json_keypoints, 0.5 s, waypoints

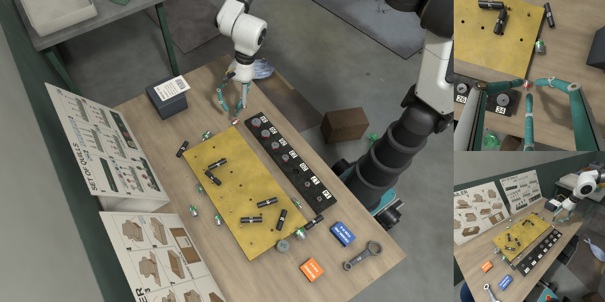R 401 -415 83, 25 4 -97, -27 -96 -11, 29, tips 0 -21 199, 18 10 200, -19 10 199. Base. Camera 765 130 946, -25 -43 -87, -82 57 -4
{"arm": {"points": [371.3, -419.5, 199.5, 407.8, -391.5, 86.0, 394.5, -438.8, 80.8], "thumb": [0.0, -20.9, 199.3], "index": [18.1, 10.4, 199.6], "middle": [-18.7, 10.5, 199.1]}, "base": [0.0, 0.0, 0.000]}

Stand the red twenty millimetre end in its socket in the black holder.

{"arm": {"points": [379.0, -425.6, 189.0, 375.3, -397.0, 69.9, 409.1, -433.1, 70.4], "index": [18.1, 10.8, 199.5], "middle": [-18.8, 10.4, 199.0]}}
